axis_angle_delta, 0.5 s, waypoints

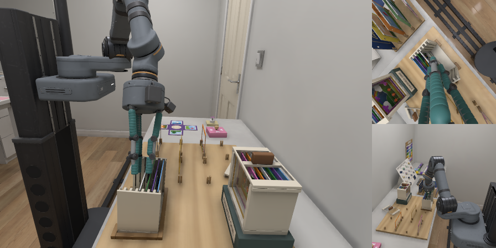R 386 -422 142, 1 -44 -90, -100 1 -2, 24. Base. Camera 472 -834 398, 3 94 -33, 100 -2 4

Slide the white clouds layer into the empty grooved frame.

position: -0.5 0.0 0.6; rotation: -0.41 -0.72 -0.56 0.2; gripper: 2.4
base: 0.0 0.0 0.0
